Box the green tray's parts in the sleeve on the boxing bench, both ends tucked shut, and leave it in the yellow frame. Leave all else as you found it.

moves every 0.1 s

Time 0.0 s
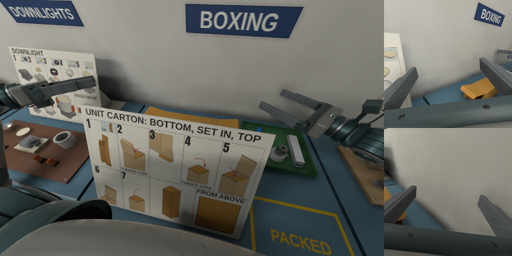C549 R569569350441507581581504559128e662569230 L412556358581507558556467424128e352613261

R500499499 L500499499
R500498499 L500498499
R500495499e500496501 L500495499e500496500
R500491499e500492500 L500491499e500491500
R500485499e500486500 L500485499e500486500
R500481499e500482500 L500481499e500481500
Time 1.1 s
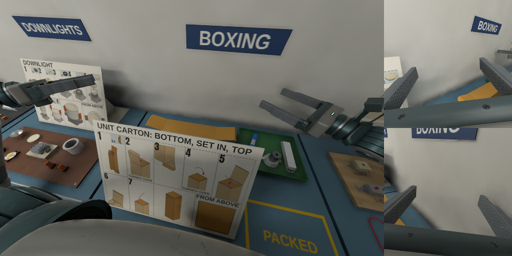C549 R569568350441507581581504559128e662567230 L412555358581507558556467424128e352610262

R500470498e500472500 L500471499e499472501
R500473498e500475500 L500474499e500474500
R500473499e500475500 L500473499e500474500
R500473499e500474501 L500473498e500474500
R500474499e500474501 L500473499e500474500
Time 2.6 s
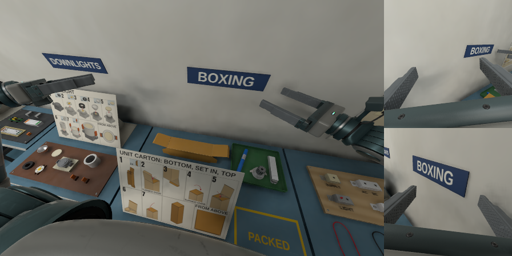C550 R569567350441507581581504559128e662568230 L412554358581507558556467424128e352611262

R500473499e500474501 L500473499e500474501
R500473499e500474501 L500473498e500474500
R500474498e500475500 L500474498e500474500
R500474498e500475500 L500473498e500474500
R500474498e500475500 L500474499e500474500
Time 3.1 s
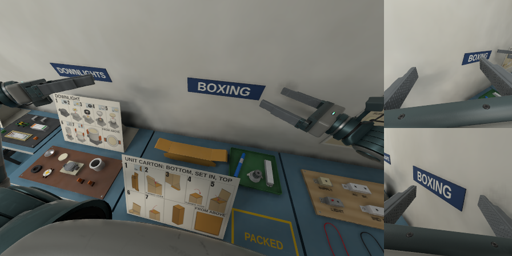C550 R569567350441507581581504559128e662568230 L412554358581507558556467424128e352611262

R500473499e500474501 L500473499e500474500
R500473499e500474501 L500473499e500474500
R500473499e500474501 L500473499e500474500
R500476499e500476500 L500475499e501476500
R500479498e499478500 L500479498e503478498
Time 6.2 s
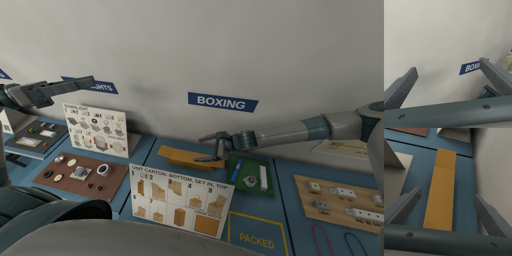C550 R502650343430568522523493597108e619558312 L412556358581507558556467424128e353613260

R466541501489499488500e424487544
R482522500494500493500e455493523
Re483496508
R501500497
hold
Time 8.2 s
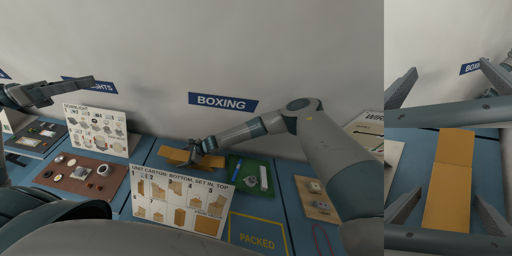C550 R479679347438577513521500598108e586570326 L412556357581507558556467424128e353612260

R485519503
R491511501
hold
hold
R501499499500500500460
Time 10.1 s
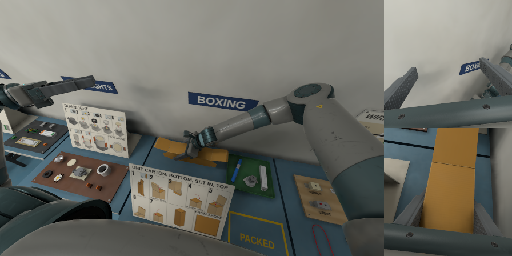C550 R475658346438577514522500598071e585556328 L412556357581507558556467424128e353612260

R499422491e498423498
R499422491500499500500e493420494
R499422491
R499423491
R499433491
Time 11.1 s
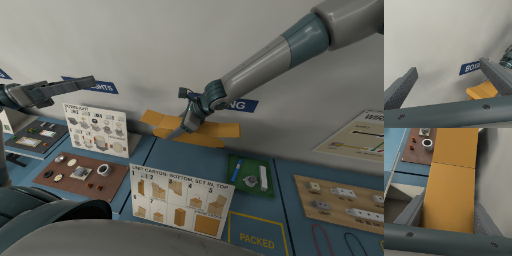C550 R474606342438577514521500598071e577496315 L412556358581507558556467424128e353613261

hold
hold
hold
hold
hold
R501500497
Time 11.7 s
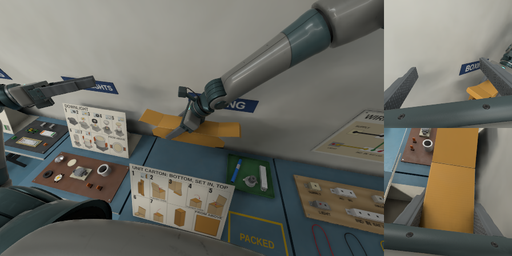C550 R474605341438577514521500598071e577496315 L412556357581507558556467424128e353613260

R502500496
hold
hold
hold
hold
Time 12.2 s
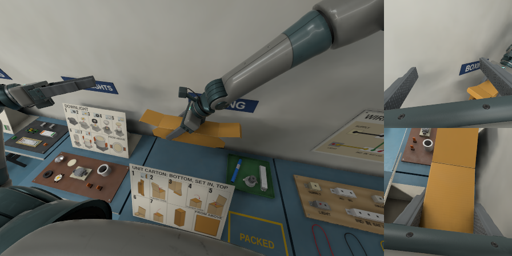C550 R475606341438577514521500598071e578496315 L412556357581507558556467424128e353613260

B499500500
B493500500
B482500500
B468500500
B456500499
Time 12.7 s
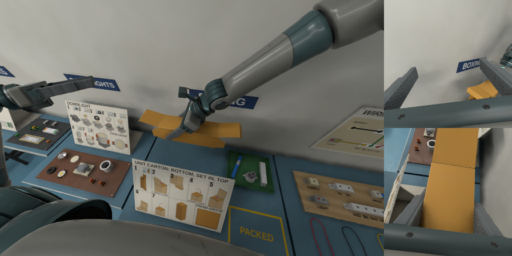C550 R474606340438577513521501598071e578496315 L412556356581507557556467424128e353613260

B447500499
B441500499
B438501500
B438501500
B441500499
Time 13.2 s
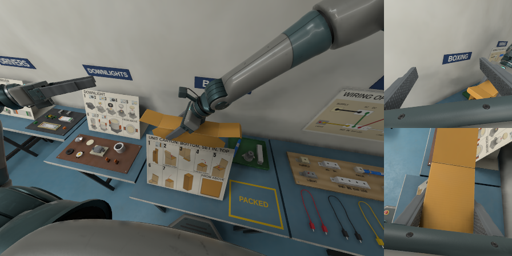C550 R475605341438577514521500598071e578497316 L412556357581507558556467424128e353613261

B446500499
B455500500
B465500500
B478500500
B491500500
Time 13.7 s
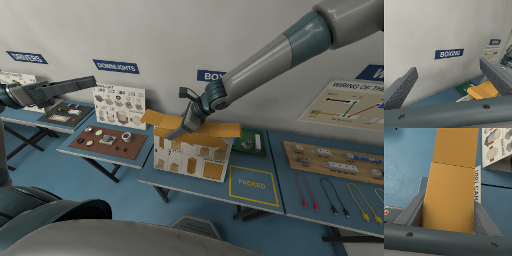C549 R475605342438577514521499598071e578497318 L413556358581507558556467424128e354613263

B498495502
B498487505
B496477510
B494468514
B492460517
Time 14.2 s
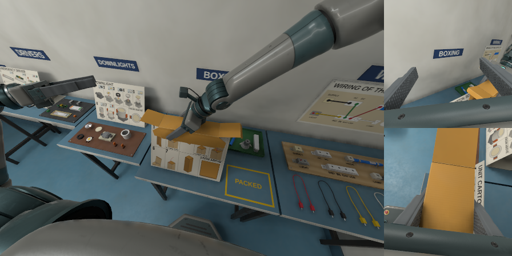C550 R475605341438577513521500598071e578496315 L413556357582507558556467424128e352613262

B490453520
B489446523
B489441526
B489437527
B488434528
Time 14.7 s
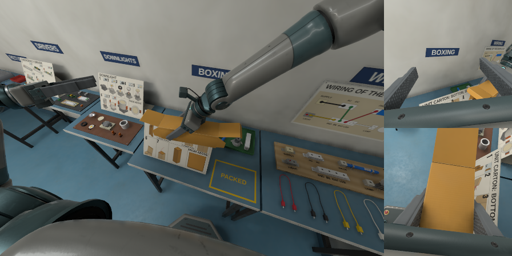C550 R475606341438577513521500598071e576496316 L413556357582507557556467424128e351613263

B487432529
B487432530
B488433529
B488435528
B489439527
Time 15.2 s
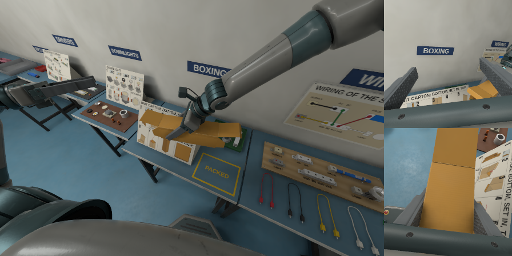C550 R474606341438577514521500598071e575496316 L412556358581507558556467424128e350613264

B490445524
B491451521
B491458518
B493466515
B495474511
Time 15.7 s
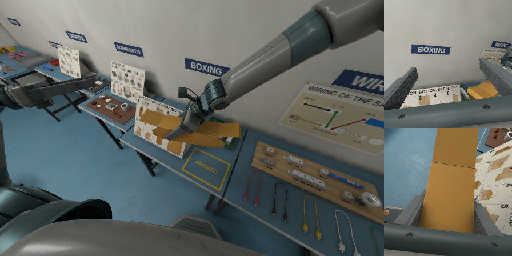C549 R474605341438577514521500598071e576497316 L412556358581507558556467424128e351613262

B497483508
hold
hold
hold
hold
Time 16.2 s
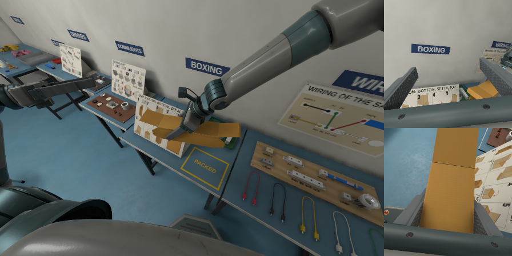C550 R474606341438577513521500598071e578497315 L412556358581507558556467424128e354613260

hold
hold
hold
hold
hold
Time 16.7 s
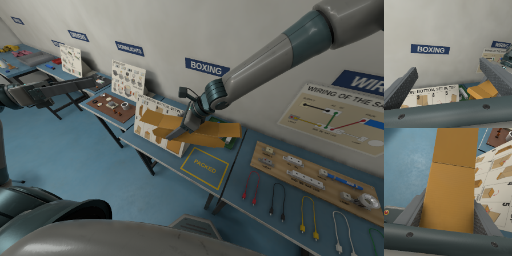C550 R474606341438577514521500598071e578496315 L412556357581507558556467424128e353613260

hold
hold
hold
R492508494500499504500e512531514 L508514493502506503500
R482517491500497508500e521557523 L513530488503513506500
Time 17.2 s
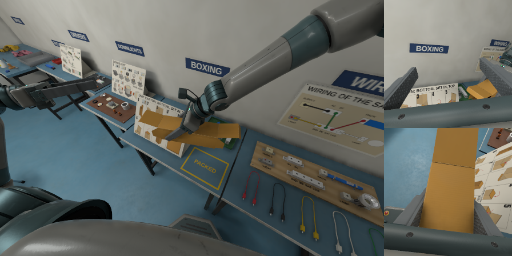C549 R473607340437576513520500598071e579499317 L414559357583508555554469422128e354613261

R474525491501497511500e525578528 L517544485505518509500
R470528493502497514500e523592526 L520552485506522510500
R467531493503497516500e520603522 L520559483507525511500
R466534494504498517500e517614514 L521564481508527511500
R469535495504500516500e512612506 L520567481509528511496e510509516
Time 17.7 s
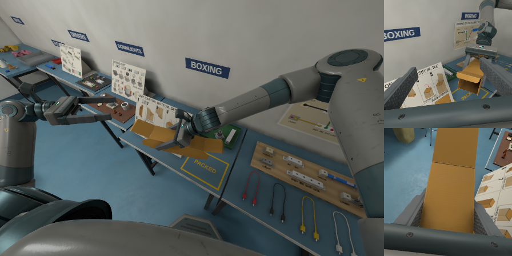C550 R459620337422561512515501599071e588537326 L422583350595517525527484405126e359619263

R479526498503501511500e507582500 L520568481509528510500
R490512499e503544498 L518567481509528510494
Re500515499 L518569479509527509500
R500500498 L516565480509525508500e507504517
L512545486506518505500e502500512
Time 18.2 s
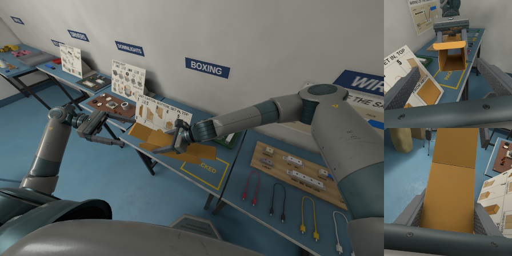C550 R455626337418555513516500599071e590558326 L429613342595528489489499401118e363623269

L506522492
hold
R501499498
hold
hold
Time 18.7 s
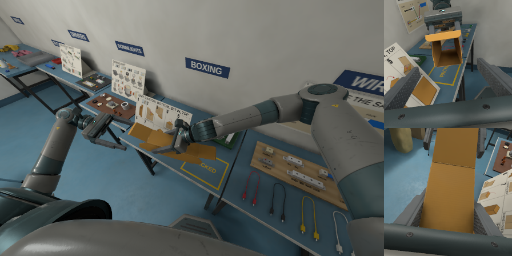C550 R455626337418555513516500599071e590558326 L430616341594529484484500401118e363622271

hold
hold
R501499500 L501498499
R501498500 L502498498
hold
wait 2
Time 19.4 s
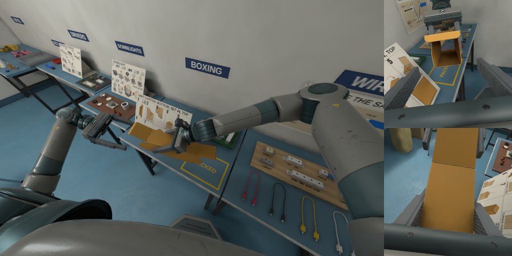C550 R455626338418555513516500599071e590558326 L430616341594530485484500401118e363622271

L513502497501500501500
L526506496
R501499499 L535509495501500501500
L535509494
L529507495
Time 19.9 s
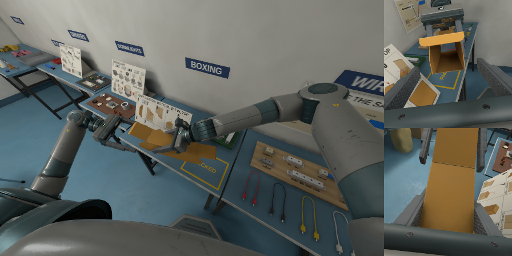C550 R455626338418555513516500599071e590558326 L441619340594531485484500401118e366626270

L521505495
L513503497
hold
hold
L501499499501500500460
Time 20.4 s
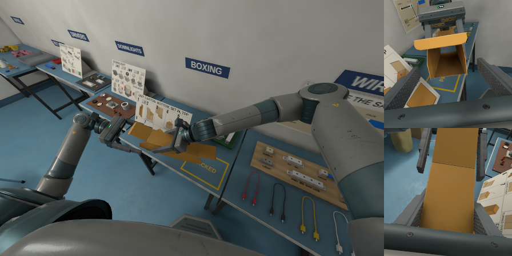C550 R455626338418555513516500599071e590558326 L445620339594531485484500401118e368628270

L501499499500500501460
L501498498500500501460
L501498498500500500460
L500499498500500500460
L500499499500500500475
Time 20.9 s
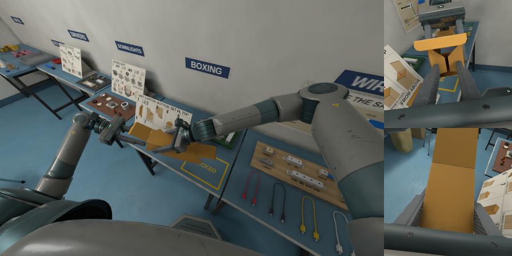C550 R455626338418555513516500599071e590558326 L445620339594531485484500401022e368628270

hold
hold
L502499499
L506501498
L509502497
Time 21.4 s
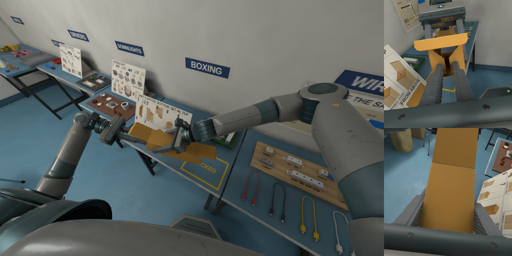C550 R455626338418555513516500599071e590558326 L446621339594531485484500401020e368628270

L508501497
L505500498
hold
hold
hold
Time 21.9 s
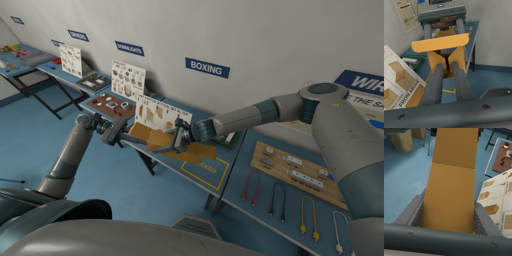C550 R455626338418555513516500599071e590558326 L448621339594531485484500401020e369629270

hold
L480491502497499500500
L459483505493497501500
L449478507484494503500
L453478505475492504500
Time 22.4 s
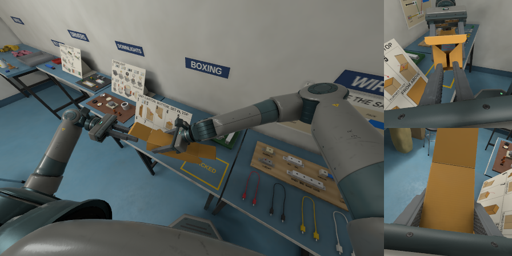C550 R455626338418555513516500599071e590558326 L435616341594531485489488401020e363623270

L462478504469491504500
L470478503467490504500
L479478502466491504500
L485476501466491503500
L492473500466492501500
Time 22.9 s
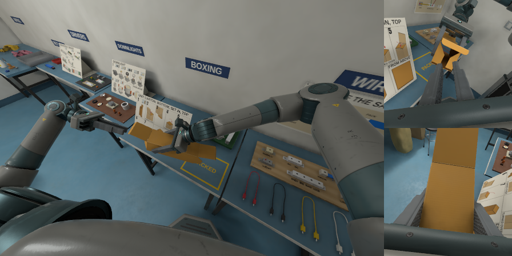C550 R455626338418555513516500599071e590558326 L423607343594529483503442419020e352608271

L498470498465493499504
L504468497465494498500
L508466497465494498500
L510466497465494497500
L512466497465493497504
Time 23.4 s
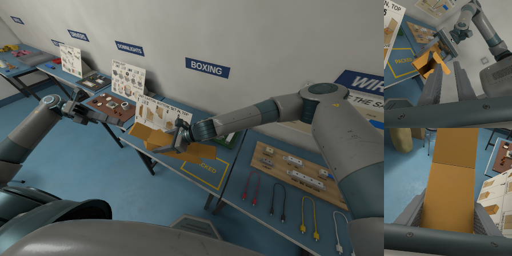C550 R455626338418555513516500599071e590558326 L425593342597516481507409460028e346597272

L517468496465493496500
L524472495467494497503
L537487493476496497500
L546504492486497498503
L537524493494498499500
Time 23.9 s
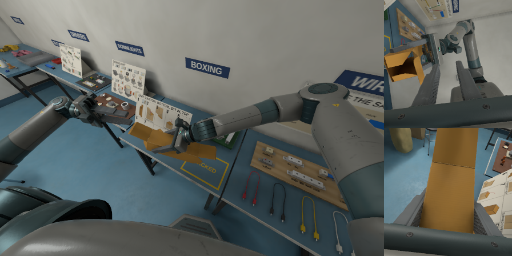C550 R455626338418555513516500599071e590558326 L439587340598506483505400498034e343591272

L520538495
L504549498
L497554499
L498555499
L501555499
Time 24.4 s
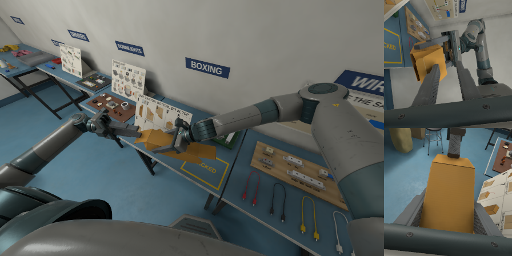C550 R455626338418555513516500599071e590558326 L441609340599505484505400499034e348602270

L503551498
L503546498
R501500498500500501500 L507531497500500501500
R501499498 L511517497
L510507497
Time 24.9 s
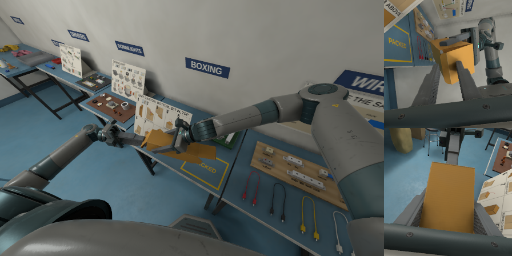C550 R455626338417555513516500599071e590558326 L443624339599505484505400499034e353610269

hold
hold
hold
hold
L503493499
L506487499500500499500
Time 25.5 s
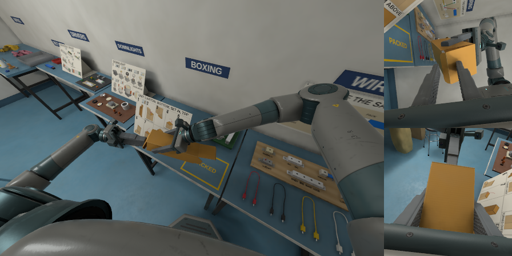C550 R455626338417555513516500599071e590558326 L444625339599505484505400499034e353611269

L507484499
L506484498
L505488498
L503492498
L502496498501500501500
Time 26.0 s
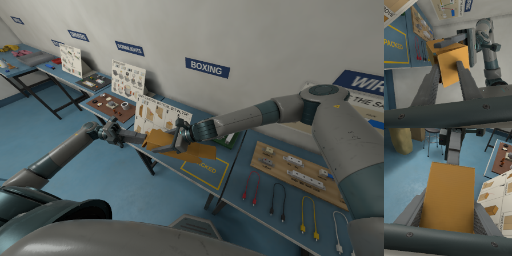C550 R455625338417554514516500599071e591559326 L446620339599505484505400499036e352609270

L502497498501501503500
L503498498502501507500
L504498498502500511500
L504499498502500513500
L505500498502500513500
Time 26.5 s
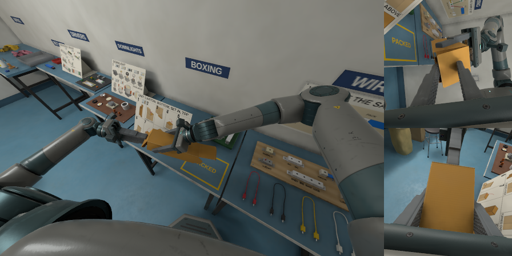C550 R456625338416553514516500599071e592559326 L446619339597517484517401497036e349603271

L506502497502500513500
L506502497502500512500
L506504497502500512500
L506505498502500511508
L505504498502500508500
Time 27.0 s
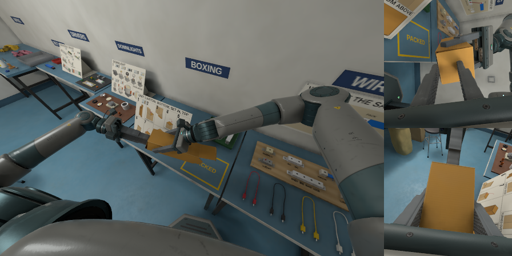C550 R456625338417553514516500599071e592560326 L447621339593534484534406494037e345593274

hold
L502501498
L502501497500500501500
hold
hold
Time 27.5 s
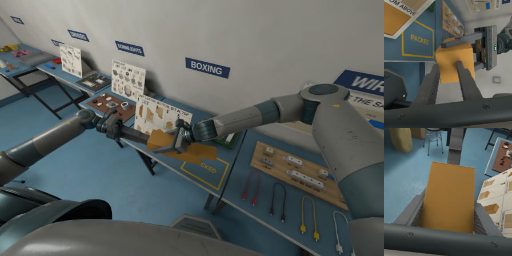C550 R456626338418555513516500599071e591558326 L448621339591538485537407493035e344592275

hold
hold
L483495501501501497500e501504496
L467491504503503494500
L468493503511509495500
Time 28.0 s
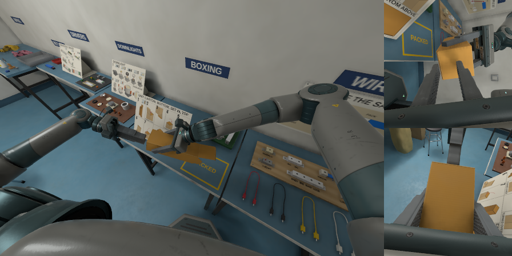C550 R455626338417555513516500599071e590558326 L441620340593534484533406490035e344592273

R502502499 L485499500519515498500
R511518499500501497500 L505507497525519501500
R521537499499503494500 L517513497528520503500
R527550498498504492500 L522519496529520504500
R529555497497505491500 L523523496529520504514
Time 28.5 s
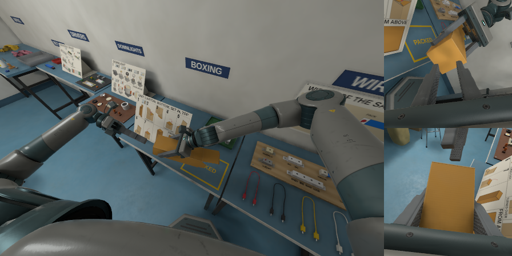C550 R461638338422560515519500598071e592562325 L444625339586544474526419448037e349599279

R528555497498505490500 L522526497529520504500
R528556496498505490500 L522529497528520504512
R528556497498504490500 L522531499528520503500
R529556497497504490500e501522495 L523533499528520503512
R529555497497504490500e501523494 L523533500529521503500
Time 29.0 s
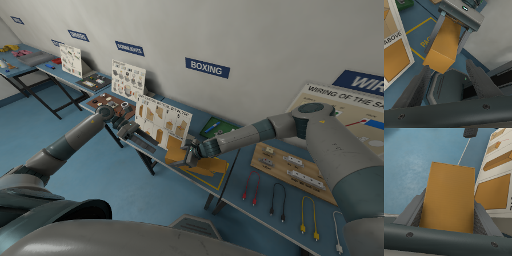C550 R473663337432571517526501597071e593572323 L453638339575560471508449414073e357608287

R528553497498505491500e500524494 L523534501529521504511
R522545498499504493500e498521495 L523534501528521503500
R515537498499502495500e497518496 L522535502528521503524
R508528499e496516496 L522535503528521503500
R503521498e495514497 L521533503526520503500
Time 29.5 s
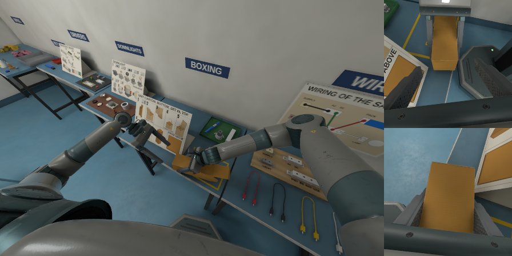C550 R480681336439577518529501596071e593582320 L463654340563574478479489403108e366617290

R501513499e496509498 L515523502518514502500
Re497504500
hold
L501500499501500500500
hold
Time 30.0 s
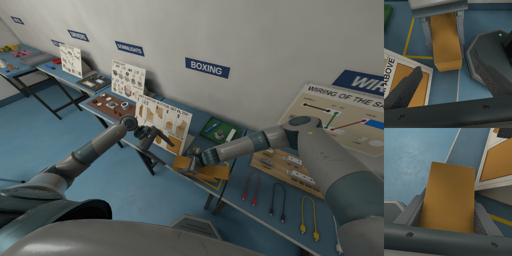C550 R480683337440578518529500596071e592584320 L466658341561577481470500405108e369620291

hold
R501500499500501501533
R501500498500501501500
hold
hold
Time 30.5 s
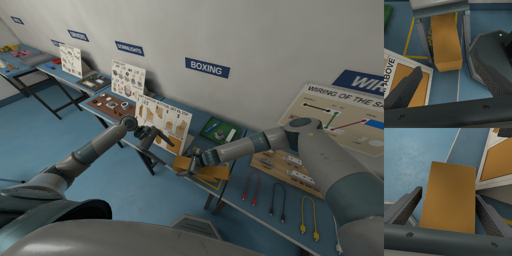C550 R480683336439577519530501595104e592585319 L466658341561577481470500405108e369620291

R508489497
R520474494
R532459491
R538452488
R537452495498505501500
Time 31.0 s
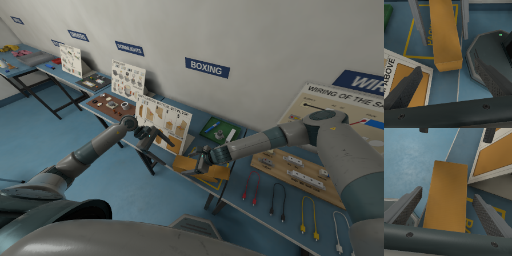C550 R491670334439577519530500595104e602576318 L466658341561577481470500405108e369620291

R532455510495513503500
R526461525491522505500
R520468535489527506500
R517475540489530506500 L509500496
R517479541489531505500 L526501491
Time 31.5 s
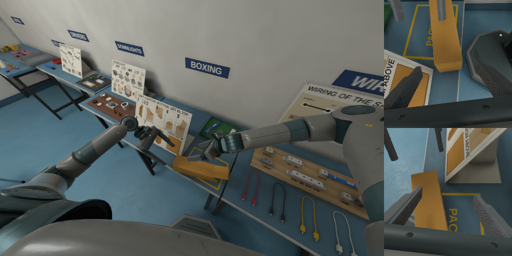C550 R501655346442576530561516578104e614567313 L467659341561577481470500405108e369620291

R518482541489531504497e506504495 L542502486
R520483541488531503500e503500498 L550502484
R521486540488531502491 L552502482
R522488539487531500500 L552502482
R522490538487530499493 L552502482e540524508
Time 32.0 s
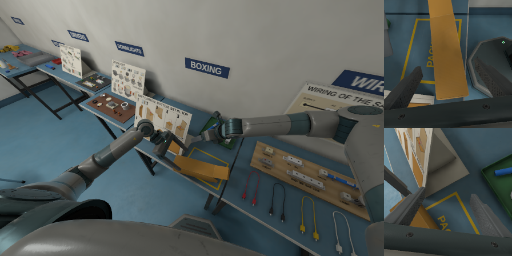C550 R509650364456581539588529538085e615567313 L488660334560577481470500405108e381629295

R523491538487530498500 L552503483
R523493537486530498493 L543502486
R524494537486530497500 L526500491
R522496537486530497493
R521499536487530496500
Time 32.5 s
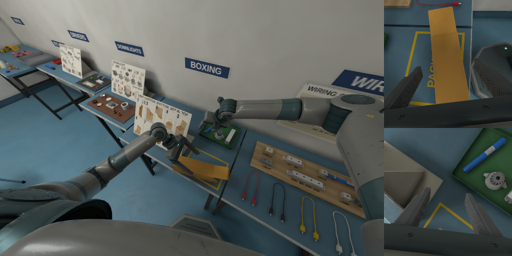C550 R519648381476590536595529489071e608561318 L501661330560577481470500405108e393635297

R519504535488531495494
R517508536489531493500
R514514535490531491492
R511522535491530489500
R507527532492528489484
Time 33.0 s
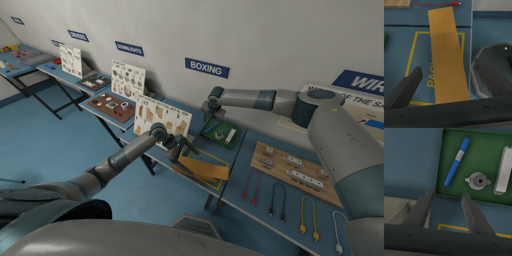C550 R526654397501597525582513444044e589562326 L501661330561577481470500405108e393635297

R504528528493525489500
R503526525495523489500
R502519517497516491500
R502510508499509494500
R502503502
